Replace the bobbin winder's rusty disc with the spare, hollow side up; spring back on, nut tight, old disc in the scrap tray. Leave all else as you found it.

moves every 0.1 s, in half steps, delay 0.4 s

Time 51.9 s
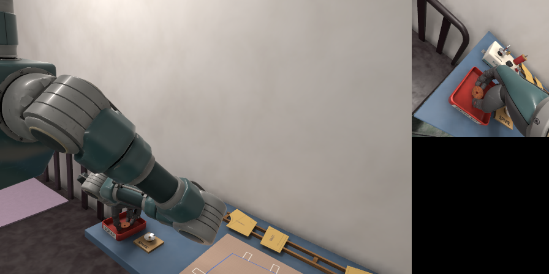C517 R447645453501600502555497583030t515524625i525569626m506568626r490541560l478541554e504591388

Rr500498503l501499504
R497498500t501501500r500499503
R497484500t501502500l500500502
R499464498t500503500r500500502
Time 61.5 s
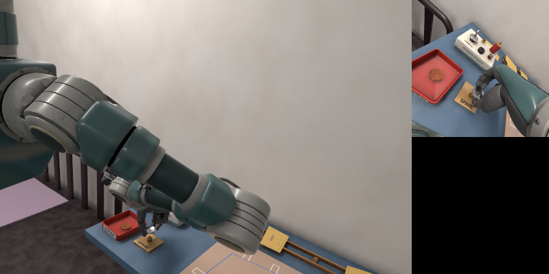C517 R470637438501600502555498583029t516525625i524569625m506569625r490541561l478540555e520576365

R503460598e489492568
R504466597e485492566
R504476597e481494564
R504488593e476496560
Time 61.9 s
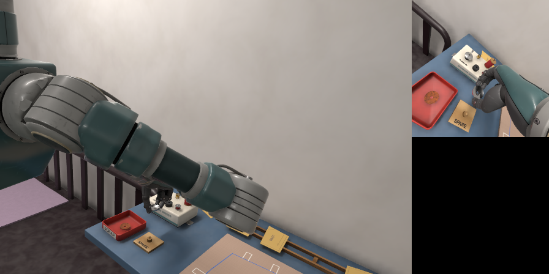C517 R471623452501600502555498583029t516525625i524569625m506569625r490541561l478540555e521573376

R501500582
R501508565
R499520537
R499524513t499505499i500498500l501500499
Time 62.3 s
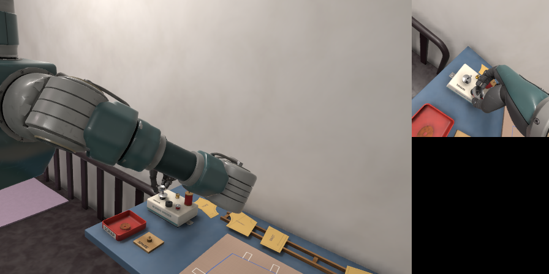C517 R473617473501600501555498583029t516525625i524569625m506569625r490541561l478540555e518571391

R498518501
R497508500
hold
hold
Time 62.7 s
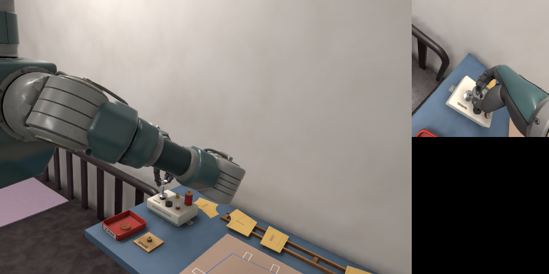C517 R473620485501600501555498583029t516525625i524569625m506569625r490541561l478540555e513572399

hold
R498502497
R497504495
Rt501504499
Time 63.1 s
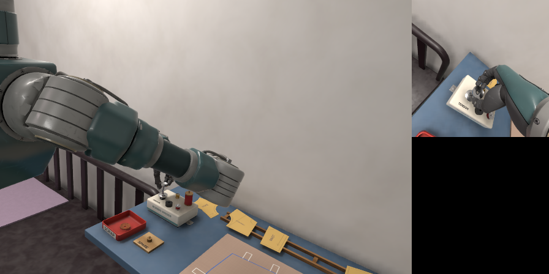C517 R473622485501600502555498583029t515525625i524569625m506569625r490541561l479540555e512573399

R497504500
R497504500
R497504500
hold
hold
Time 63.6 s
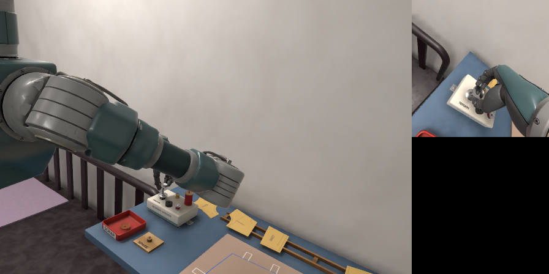C517 R473623485501600502555498583029t515525625i524569625m506569625r490541561l479540555e512574399

hold
R497506500
R497512500
R498516497
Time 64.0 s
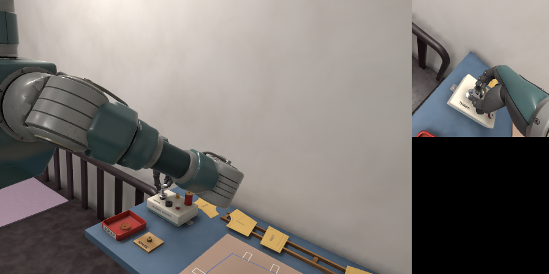C517 R473624485501600502555498583029t515525624i524569625m506569625r490541561l479540555e512574399

R498516497
R499516498
R497516500
R497514500
R497512500
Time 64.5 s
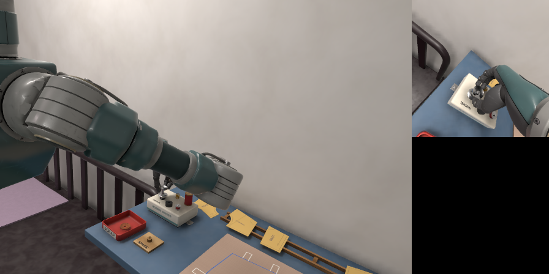C517 R473625485501600502555498583029t515525624i524569625m506569625r490541561l479540555e512575398

R497508500
hold
hold
hold
